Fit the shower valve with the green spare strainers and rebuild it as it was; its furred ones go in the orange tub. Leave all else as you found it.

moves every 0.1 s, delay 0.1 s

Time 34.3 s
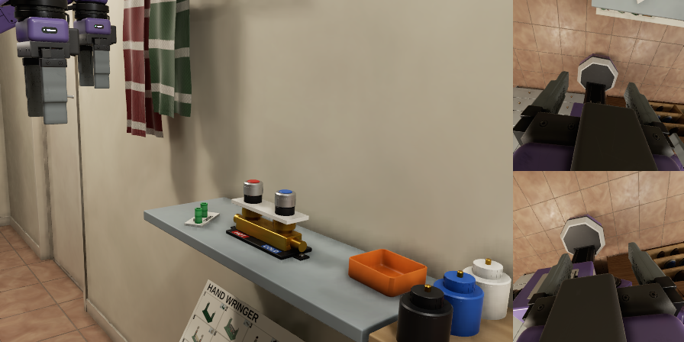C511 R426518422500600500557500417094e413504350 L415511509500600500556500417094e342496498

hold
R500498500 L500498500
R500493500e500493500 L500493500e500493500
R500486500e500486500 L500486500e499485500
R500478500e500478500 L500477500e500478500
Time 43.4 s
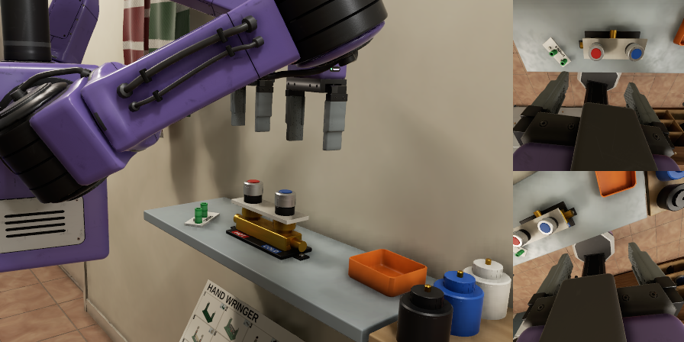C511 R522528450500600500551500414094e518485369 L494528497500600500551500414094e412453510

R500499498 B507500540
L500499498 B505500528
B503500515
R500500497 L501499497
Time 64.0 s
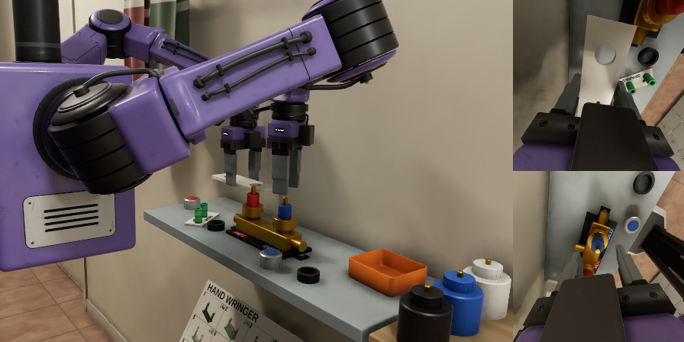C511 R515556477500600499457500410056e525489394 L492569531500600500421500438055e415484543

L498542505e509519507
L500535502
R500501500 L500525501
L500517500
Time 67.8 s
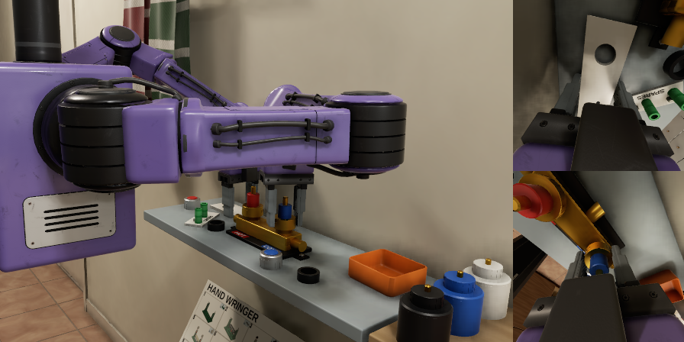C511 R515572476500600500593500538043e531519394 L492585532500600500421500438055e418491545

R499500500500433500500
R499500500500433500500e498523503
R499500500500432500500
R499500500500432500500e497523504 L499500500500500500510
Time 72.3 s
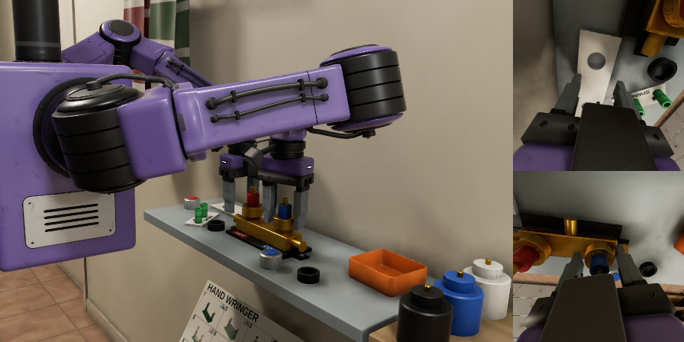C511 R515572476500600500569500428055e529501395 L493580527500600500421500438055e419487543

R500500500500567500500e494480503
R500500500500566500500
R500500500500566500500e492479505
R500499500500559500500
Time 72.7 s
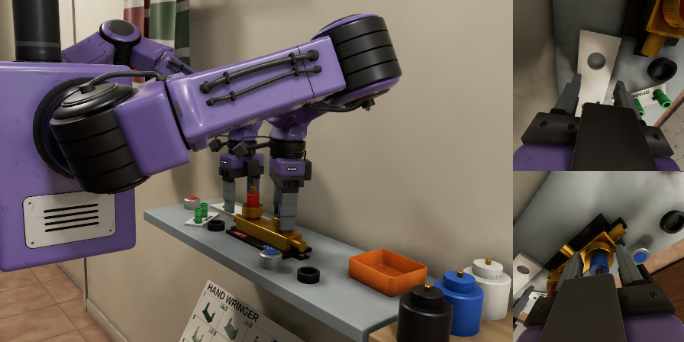C511 R515572476501600500494500400055e526494397 L493581527500600500421500438055e419487543

R499499500500521500500
R500499500500477500460e504509497
R500500500500445500460
R501500499500435500460e510525493
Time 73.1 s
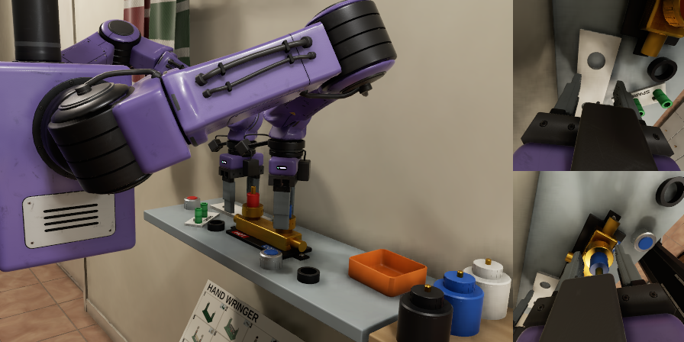C511 R514572476500600500498500400042e527494397 L492580527500600500421500438055e419487543

R501500500500433500490
R501500500500432500490e508525494
R501500501500432501490
R501500501500432501500e506526496
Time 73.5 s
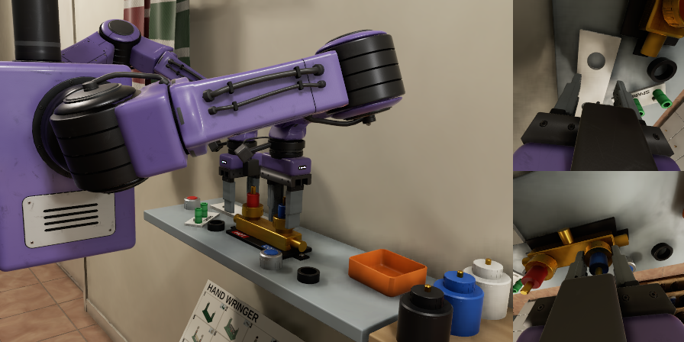C511 R515572476500600500573500432042e529502395 L492580527500600500421500438055e419487543

R501500501500433501500
R500500501501433500500e504524497
R500500501501433500500
R500500502500433500500e502521500
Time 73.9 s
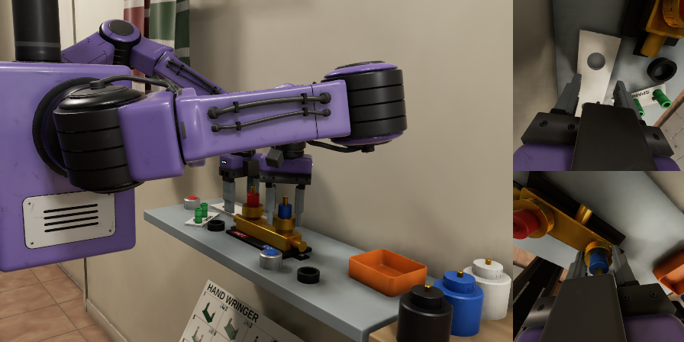C511 R515572476500600500600500508042e531510394 L493580527500600500421500438055e419487543

R499500502500433501500
R499500502500433501500e501523500 Le499502501
R499500501500433501500
R498500501500432501500e500523501
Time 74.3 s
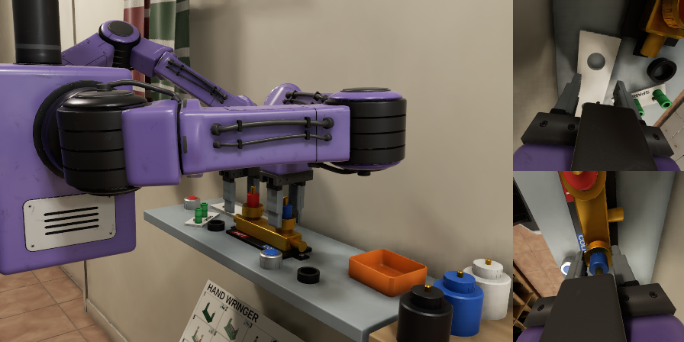C511 R515572476500600500562500579042e531517394 L493580527500600500421500438055e419488544

R498500501500432501500
R498501501500432501500e499522501
R498501500500433501500e498522503
R498501500500433501500
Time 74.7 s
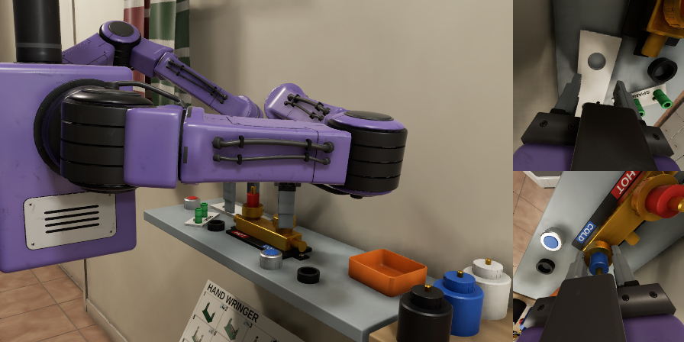C511 R515572476500600500483500598042e531524394 L493580527500600500421500438055e419488544

R498501500499433500500e497522502
R498501500499433500500
R498501499499433500500e495524505
R498501499499432500500
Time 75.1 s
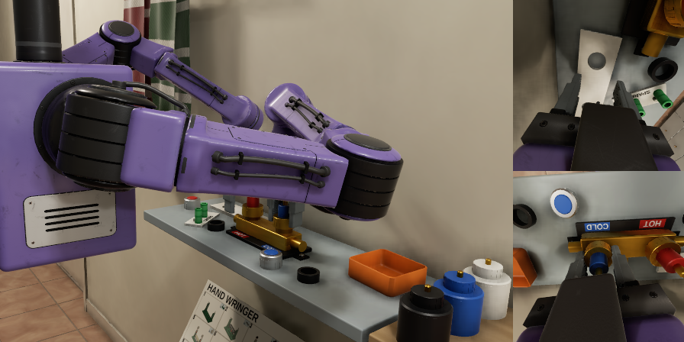C511 R515572477500600500416500554042e530532395 L493581527500600500421500438055e419488544

R499501499499432500500e494523505
R499500499500432500500
R499500499500433500500e492523506
R500501499500437500500
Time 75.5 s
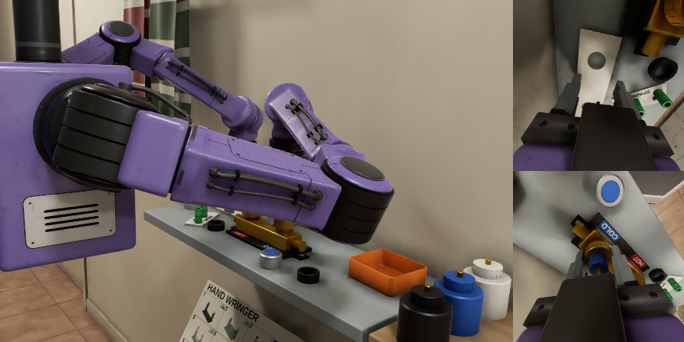C511 R515571477500600500404500473042e528539397 L492581527500600500421500438055e419488544

R500501499500456500500
R500501499500478499500
hold
hold
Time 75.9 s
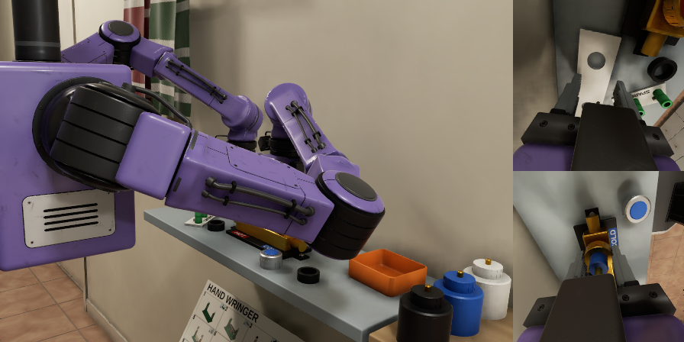C511 R515571477500600500421500439042e526543398 L492581527500600500421500438055e419488544

hold
R500501499500523500513e502496498
R500501499500546500500
R501500499500564499500e507481496
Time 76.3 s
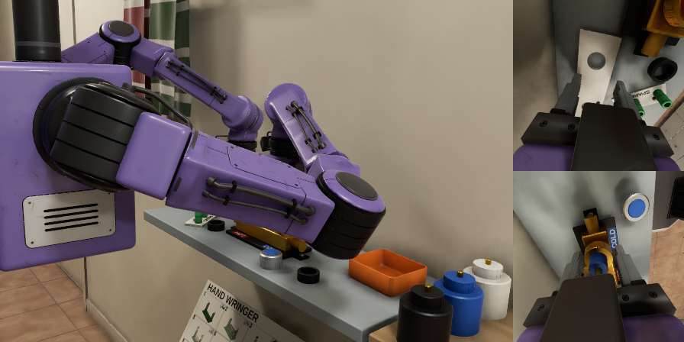C511 R515572476500600500409500459055e527541397 L493581527500600500421500438055e419488544

R500499500500567499500
R500499500500567500500e507477495
R500499500500567500500e506477496
R500500500500567500500
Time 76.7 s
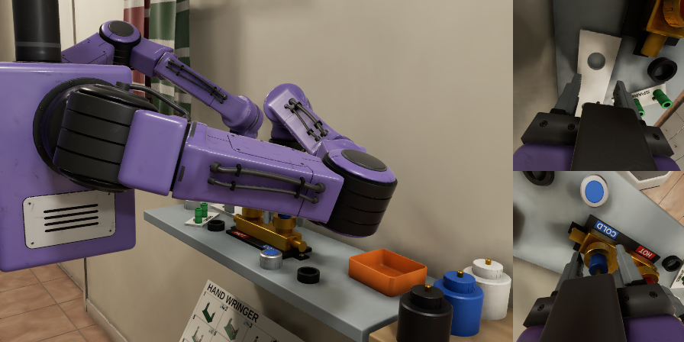C511 R515572476500600500408500539055e530533395 L492581527500600500421500438055e419488544

R500500500500567500500e504480496
R500500500500567500500
R500499500500567500500e503481496
R500499500500567500500
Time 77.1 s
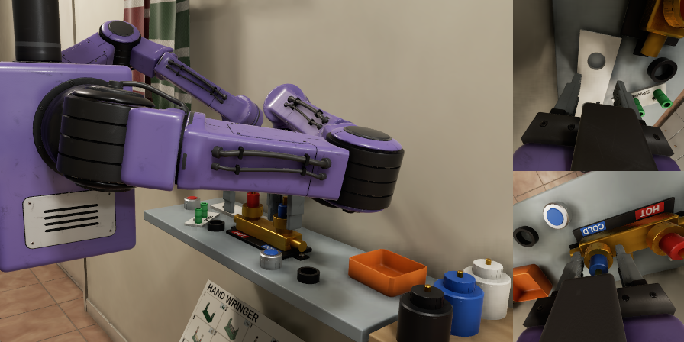C511 R515572476500600500467500595055e531525395 L493581527500600500421500438055e419488544

R500500500500567500500e501483499
R500499500500567500500
R500500499500567500500e500482499 Le502497499
R500500499500567500500
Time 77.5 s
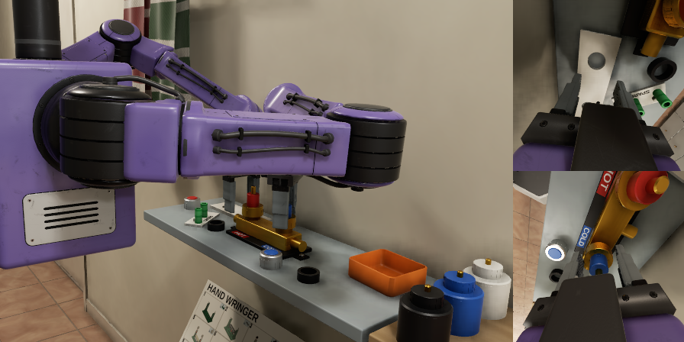C511 R515572476500600500548500588055e531518394 L492580527500600500421500438055e420487544

R500500500500567500500e499481500
R500499500500567500500
R499500500500567500500e498481501
R500499500500567500500
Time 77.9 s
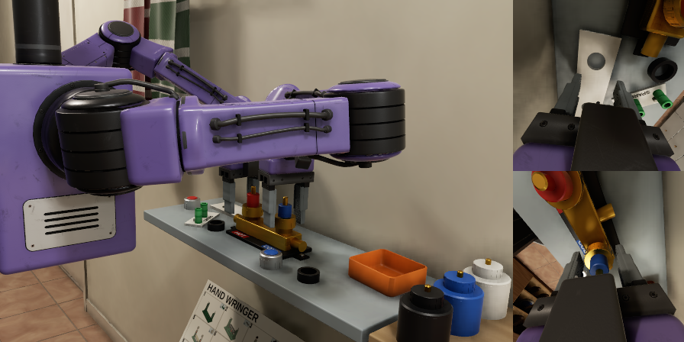C511 R515572476500600500597500523055e531511394 L492581527500600500421500438055e419488543

R500500500500567500500e498483501
R500500500500567500500
R499500500500567500500e496481502
R500499500500567500500
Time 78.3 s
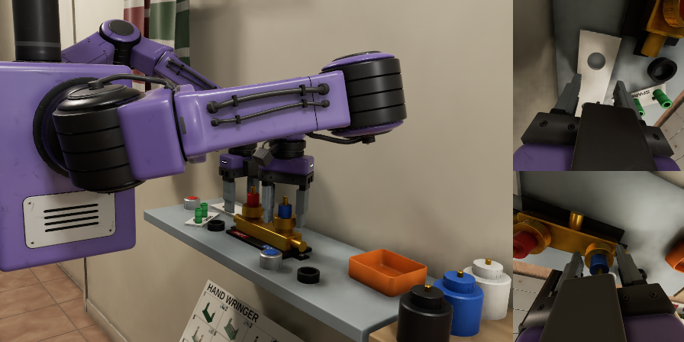C511 R515572476500600500583500444055e530503395 L493581527500600500421500438055e419487543

R500499500500567500500e494478502
R501499500501567500500e494479503
R500500500500566500500
R500500500500566500500e492479505
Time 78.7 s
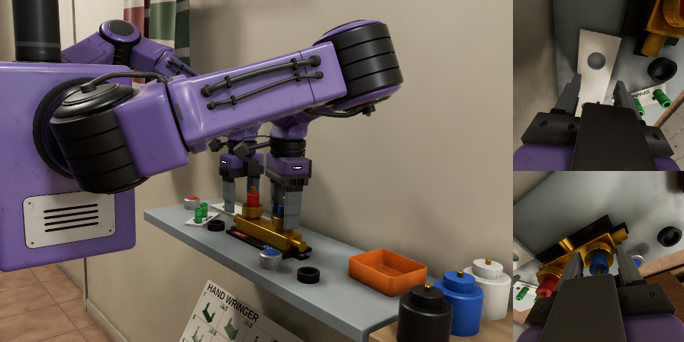C511 R515572476500600500514500401055e527495396 L493580527500600500421500438055e419487543

R500500500500559500500
R499500500500521500500e498495500
R499499500500477500460
R500499500500445500460e509522494
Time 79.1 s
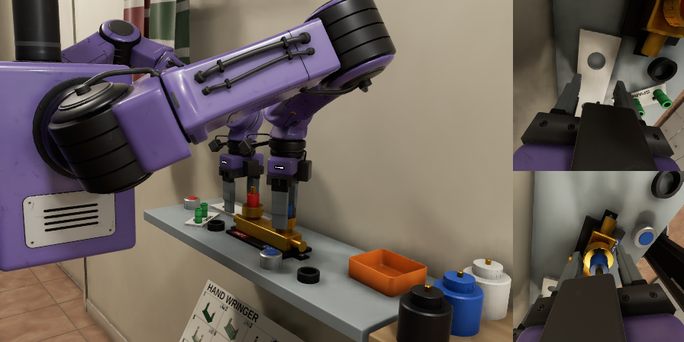C511 R514572476500600500479500402053e526492397 L492580527500600500421500438055e419487543

R501500499500434500460
R501500500500433500490e509526494
R501500500500433500490
R501500501501433500490e506522496
